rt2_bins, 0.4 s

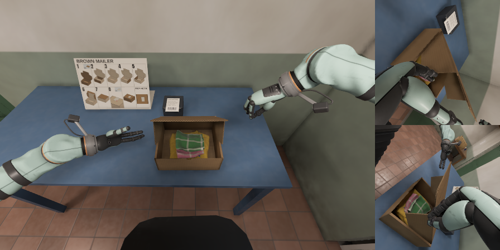R 408 -215 352, 12 0 -99, 12 99 1, 0, tips 13 34 104, 18 42 105, 3 41 105. L 397 163 296, 18 -95 24, -46 13 88, 81, tips 13 11 103, 18 -89 104, 3 -90 105. Base. Head -2 49. Camera 81 -2 702, 64 -2 -77, -3 -100 0

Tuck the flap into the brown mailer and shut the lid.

0 130 150 137 128 136 128 254 128 128 128 128 128 128 128 128 128 132 124 134 150 103 112 0 128 128 128 128 128 128 128 128 128 128 128 128 128 128
